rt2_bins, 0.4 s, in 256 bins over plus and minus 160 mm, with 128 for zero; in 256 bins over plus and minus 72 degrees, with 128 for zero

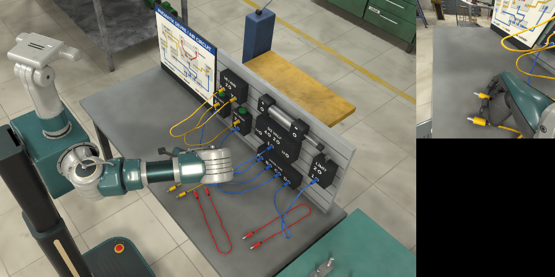R 406 8 14, -33 30 -90, 69 73 -2, 0, tips 17 36 105, 19 56 108, 7 45 63, -10 43 56, -22 42 51. Base. Camera -75 -871 1277, 41 53 -74, 79 -61 0

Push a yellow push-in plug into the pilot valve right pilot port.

0 115 110 198 134 134 128 255 127 124 131 127 133 132 128 128 128 128 128 128 128 129 127 128 128 128
